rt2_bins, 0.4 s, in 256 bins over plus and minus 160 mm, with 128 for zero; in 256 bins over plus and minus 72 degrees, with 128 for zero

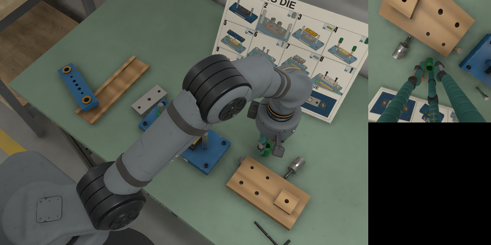R 568 -261 47, 1 -1 -100, -96 27 -1, 28. Camera 111 -365 970, 36 32 -88, 61 -79 -4

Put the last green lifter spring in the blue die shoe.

0 128 128 139 128 128 128 255
